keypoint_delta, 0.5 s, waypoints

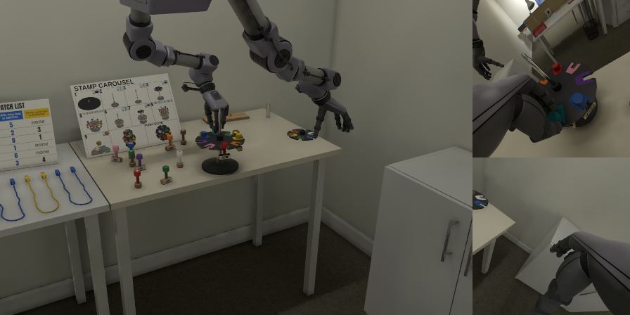R 335 617 1633, 0 100 0, 87 0 50, 96, tips 15 -12 123, 26 105 124, 5 106 125, -16 106 122, -40 102 103. L -78 670 1799, 2 100 2, -62 0 78, 18, tips 15 -29 124, 22 -61 125, 5 -62 126, -12 -41 60, -27 -39 54. Base. Camera 1608, 0 41 91, 100 -1 0

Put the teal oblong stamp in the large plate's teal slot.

L501507494498500503503500496t500501500i500499500m500499500r500500500l500500500 B500500500
